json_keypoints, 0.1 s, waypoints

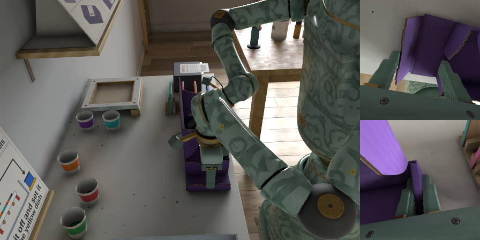R 499 -52 829, 78 1 -62, 1 -100 0, 9. L 458 211 863, 0 -5 -100, 2 -100 5, 60. Base. Camera 509 770 1456, 3 -80 -60, -100 0 -4
{"right": {"points": [405.4, -53.1, 903.5, 499.2, -37.2, 828.8, 499.5, -66.6, 828.8]}, "left": {"points": [458.2, 217.5, 983.0, 459.1, 171.6, 865.2, 457.5, 251.1, 861.1]}, "base": [0.0, 0.0, 0.000]}

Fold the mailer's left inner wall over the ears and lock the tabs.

{"right": {"points": [403.6, -51.6, 901.1, 498.9, -36.0, 828.6, 499.2, -63.2, 828.2]}, "left": {"points": [459.0, 222.7, 979.1, 458.8, 175.4, 862.1, 457.5, 253.6, 856.7]}, "base": [0.0, -0.6, 0.001]}
